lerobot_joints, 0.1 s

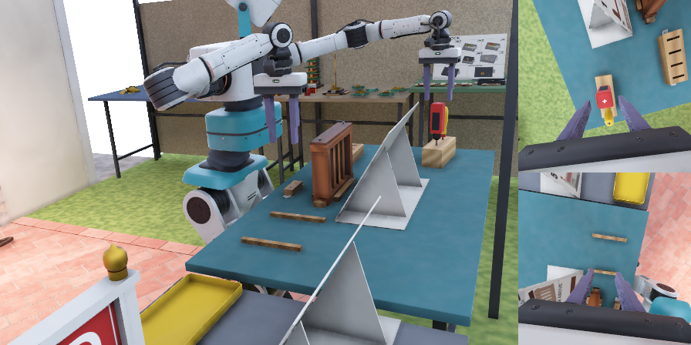R joints 99 72 -76 123 -75 107 -39, 346 -311 264, 0 0 -100, -100 -5 0, 50. L joints 106 35 -104 43 -78 96 -90, 605 391 249, 0 0 -100, -99 10 0, 66. Torso joints 331. Base. Camera 912 -1405 577, -48 82 -31, 87 49 -8
{"right_j1.pos": 99.2, "right_j2.pos": 71.9, "right_j3.pos": -76.0, "right_j4.pos": 123.1, "right_j5.pos": -74.6, "right_j6.pos": 107.3, "right_j7.pos": -38.9, "right_grip.pos": 39, "left_j1.pos": 105.5, "left_j2.pos": 35.3, "left_j3.pos": -104.0, "left_j4.pos": 42.6, "left_j5.pos": -77.9, "left_j6.pos": 95.8, "left_j7.pos": -89.6, "left_grip.pos": 51, "t1.pos": 331.0, "forward.pos": 0.0, "left.pos": 0.0, "turn_left.pos": 0.0}

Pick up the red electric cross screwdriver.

{"right_j1.pos": 99.2, "right_j2.pos": 71.8, "right_j3.pos": -76.0, "right_j4.pos": 123.1, "right_j5.pos": -74.6, "right_j6.pos": 107.3, "right_j7.pos": -38.8, "right_grip.pos": 39, "left_j1.pos": 103.1, "left_j2.pos": 36.5, "left_j3.pos": -104.0, "left_j4.pos": 44.9, "left_j5.pos": -78.3, "left_j6.pos": 93.0, "left_j7.pos": -88.1, "left_grip.pos": 51, "t1.pos": 330.9, "forward.pos": -0.1, "left.pos": 0.0, "turn_left.pos": 0.0}
